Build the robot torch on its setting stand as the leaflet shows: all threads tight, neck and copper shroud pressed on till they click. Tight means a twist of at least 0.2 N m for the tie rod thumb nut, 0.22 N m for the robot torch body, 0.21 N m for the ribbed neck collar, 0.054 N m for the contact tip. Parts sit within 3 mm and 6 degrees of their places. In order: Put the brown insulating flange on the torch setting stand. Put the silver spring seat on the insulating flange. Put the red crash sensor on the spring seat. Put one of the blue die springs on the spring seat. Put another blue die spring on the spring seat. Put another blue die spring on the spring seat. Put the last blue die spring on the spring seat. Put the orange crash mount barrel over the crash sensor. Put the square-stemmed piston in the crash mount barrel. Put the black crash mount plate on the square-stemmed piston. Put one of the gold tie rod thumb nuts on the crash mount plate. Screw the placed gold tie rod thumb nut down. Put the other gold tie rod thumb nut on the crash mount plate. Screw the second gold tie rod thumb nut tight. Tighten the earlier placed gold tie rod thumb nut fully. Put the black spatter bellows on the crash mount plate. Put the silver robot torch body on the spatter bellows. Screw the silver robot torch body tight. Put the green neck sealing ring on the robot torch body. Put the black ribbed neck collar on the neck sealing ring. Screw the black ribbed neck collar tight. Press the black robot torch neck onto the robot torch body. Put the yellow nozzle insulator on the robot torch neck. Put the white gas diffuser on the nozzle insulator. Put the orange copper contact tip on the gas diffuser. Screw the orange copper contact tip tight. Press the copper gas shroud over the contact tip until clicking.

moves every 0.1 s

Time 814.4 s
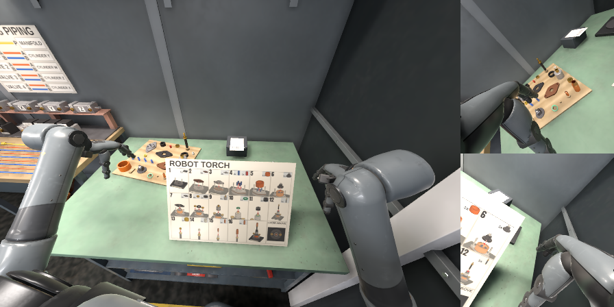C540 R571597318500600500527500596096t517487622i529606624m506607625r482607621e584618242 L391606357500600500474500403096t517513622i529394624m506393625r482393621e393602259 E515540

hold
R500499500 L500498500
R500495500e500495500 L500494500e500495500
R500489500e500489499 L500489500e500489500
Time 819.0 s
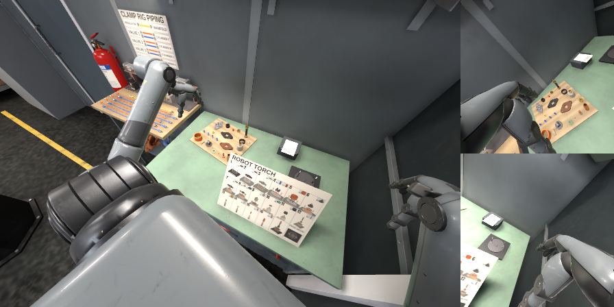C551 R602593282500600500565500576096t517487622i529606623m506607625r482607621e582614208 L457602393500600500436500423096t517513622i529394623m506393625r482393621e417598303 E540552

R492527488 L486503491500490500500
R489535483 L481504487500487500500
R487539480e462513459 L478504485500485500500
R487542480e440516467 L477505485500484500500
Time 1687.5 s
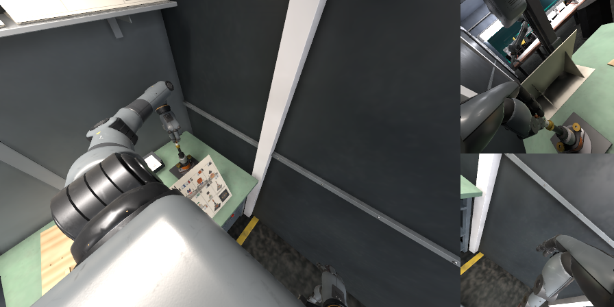C551 R576678242500600500564500576096t517487622i529606623m506607625r482607621e520602150 L429642385503600497440504580000t518463623i524446625m506446624r486457557e419576324 E540552

hold
L500498500
hold
Lt500497499i500502499m500502499
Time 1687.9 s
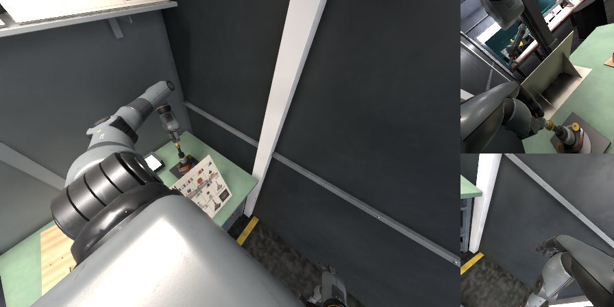C551 R576678242500600500564500576096t517487622i529606623m506607625r482607621e521602150 L429642386503600497442505581000t518463623i524446625m506446624r486457557e420575325 E540552

Lt500501500i500501500m500501500
Li500499500m500499500
Lt500501500i500498500m500498500
Lt500502500i500498500m500497500
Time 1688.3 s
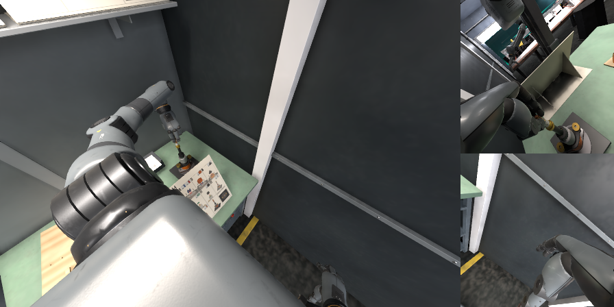C551 R576678242500600500564500576096t517487622i529606623m506607625r482607621e520602150 L429642386503600497442504581004t518465623i524445625m506444625r486457557e420575325 E540552

Lt500503500i500497500m500497500
Lt500505501i501492500m500493500r500501504
Lt499503501i501493500r500502506
Lr500502507
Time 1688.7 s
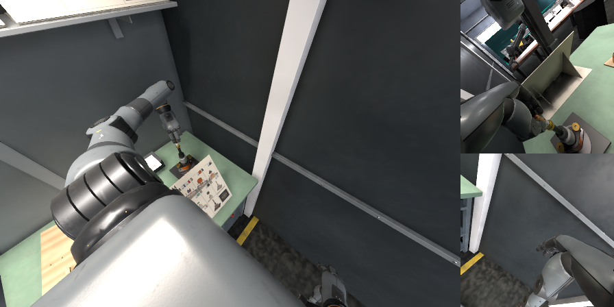C551 R576678242500600500564500576096t517487622i529606623m506607625r482607621e520602150 L429642386503600497442504581015t517469624i525438625m506438625r487459560e419575325 E540552

Li500499500m500499500r500501505
L500500499500492500500r500500504e493495497
L500500499500479500500e483490490
L499500499500468500500
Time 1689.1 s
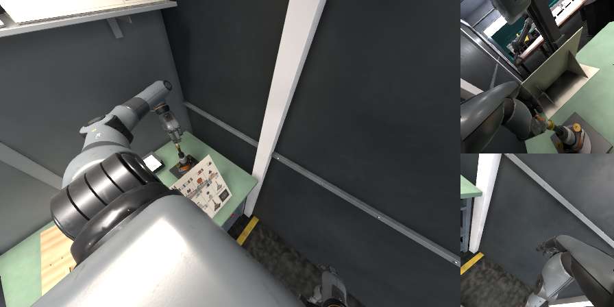C551 R576678242500600500564500576096t517487622i529606623m506607625r482607621e520602150 L429642385503600497431504572016t517469624i525437625m506437625r487459566e416573323 E540552

L500500498500460500500
L500499498501455500500
L501499499501453499500e466495458
L501499499501453499500
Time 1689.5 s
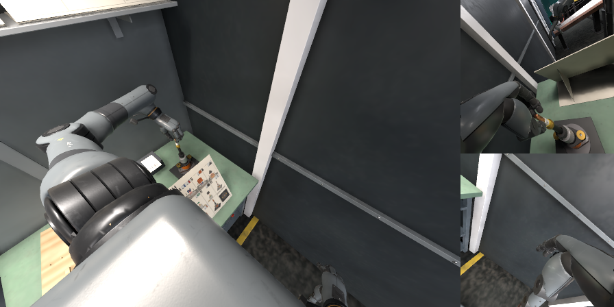C551 R576678242500600500564500576096t517487622i529606623m506607625r482607621e521602150 L430642385503600499401504515016t517469624i525437625m506437625r487459566e403570309 E540552

L501499499501453499500
L501499499501453499500e475482460
L501499500501453500500
L501499500501459500500e487467482
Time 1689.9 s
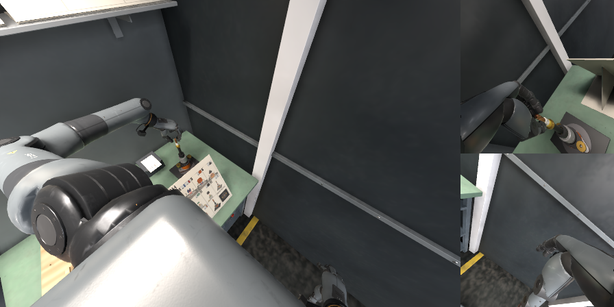C551 R576677242500600500564500576096t517487622i529606623m506607625r482607621e521602150 L430642385502600502415503447016t517469624i525437625m506437625r487459566e392562293 E540552

L502499500502469499500
L502500501501476499500
L502500500501478499500e498487496
L502500500501478499500e495518481
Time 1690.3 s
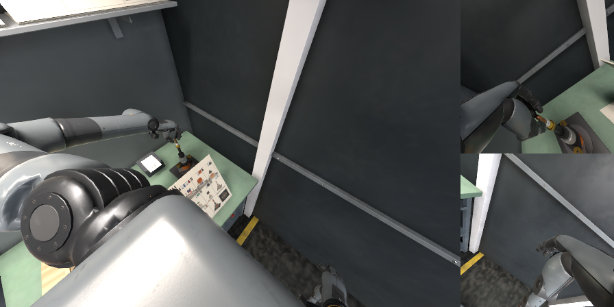C551 R576677242500600500564500576096t517487622i529606623m506607625r482607621e520602150 L430642385502600503443503418016t517469624i525437625m506437625r487459566e390551291 E540552

L502500499501475499500e496549468
L501500499501473500500
L500500500501471500500
L501500501501464500500
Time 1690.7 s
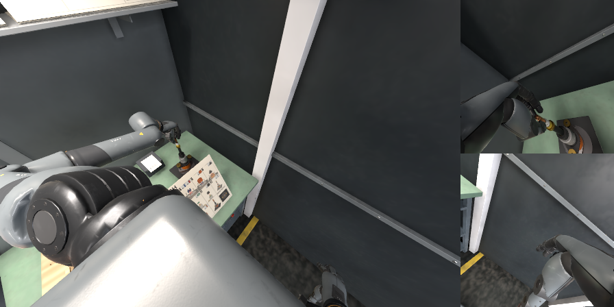C551 R577677242500600500564500576096t517487622i529606623m506607625r482607621e521602151 L431642385501600504480505402016t517469624i525437625m506437625r487459566e391572280 E540552

L502501501500457500500
L502500502500454500500e525545506
L501500502500454501500
L500500501500454501500
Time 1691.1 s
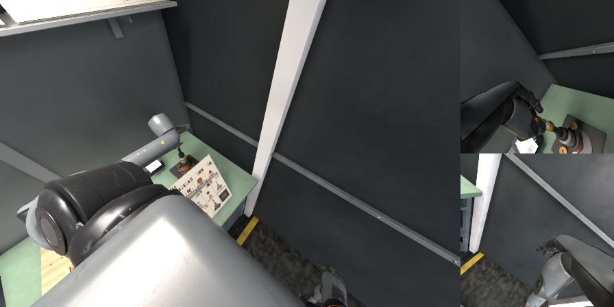C551 R576678242500600500564500576096t517487622i529606623m506607625r482607621e520602150 L431642386499600504545504411016t517469624i525437625m506437625r487459566e401592280 E540552

L500501501500454501500e532528530
L499501501499453501500
L499500501499454500500
L500500501499457500500
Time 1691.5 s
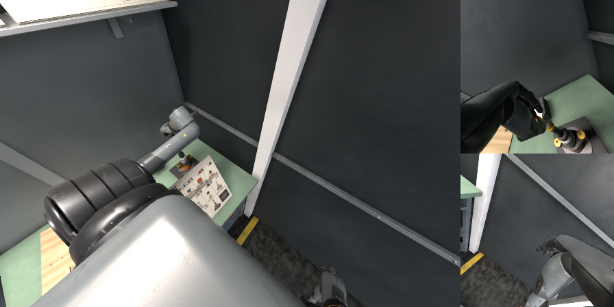C551 R576678242500600500564500576096t517487622i529606623m506607625r482607621e520602150 L430642386497600503592504461016t517469624i525437625m506437625r487459566e416604293 E540552

L500500500499461501500
L499499501500469501500e557523519
L499500500499479500500e570527510
L502503497498489500500e547515505
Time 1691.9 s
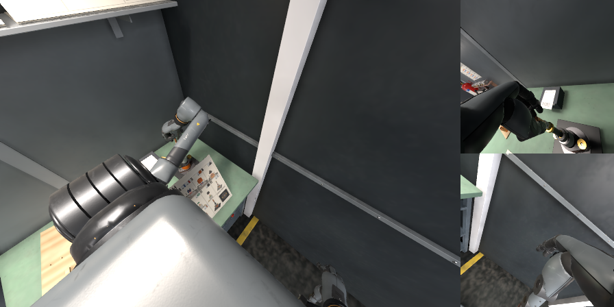C551 R576678242500600500564500576096t517487622i529606623m506607625r482607621e521602150 L430641387496600501600504507016t517469624i525437625m506437625r487459566e440613301 E540552

hold
hold
hold
L498501500
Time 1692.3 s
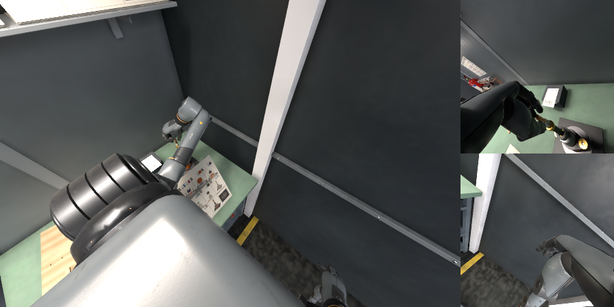C551 R576678242500600500564500576096t517487622i529606623m506607625r482607621e521602150 L430642386495600500599504510016t517469624i525437625m506437625r487459566e444614302 E540552

hold
hold
L500500500
hold
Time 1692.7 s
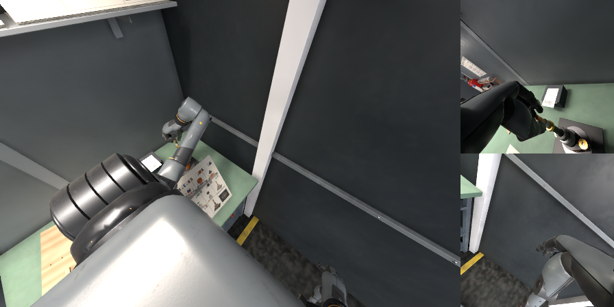C551 R576678242500600500564500576096t517487622i529606623m506607625r482607621e520602150 L430642386495600500599505510016t517469624i525437625m506437625r487459566e443614302 E540552

hold
hold
hold
Lt500494500i499506500m500505500
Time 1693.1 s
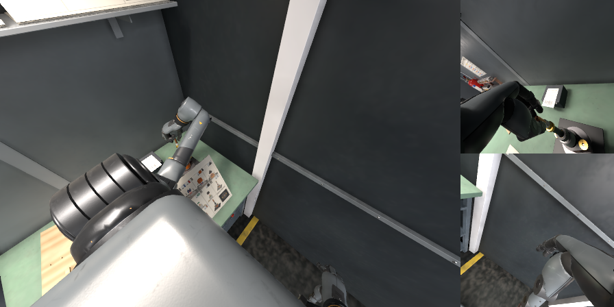C551 R576678242500600500564500576096t517487622i529606623m506607625r482607621e520602150 L430642386495600500599504510016t517469624i525437625m506437625r487459566e444614302 E540552

hold
Lt500494500i499506500m500505500
Lt500494500i499506500m500505500
Lt500500499i499506500m500505500
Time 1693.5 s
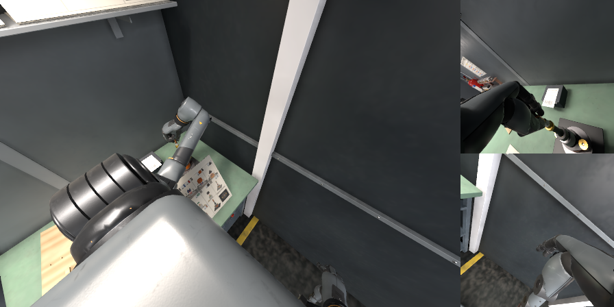C551 R576678242500600500564500576096t517487622i529606623m506607625r482607621e520602150 L430642386495600500599504510003t516463624i524444626m506443625r487459566e444614302 E540552

Lt500498499i500502499m500501499
Lt501493498i500503499m500501499
Lt502487496i500503498m500502498r500500497
Li500504498m500504498
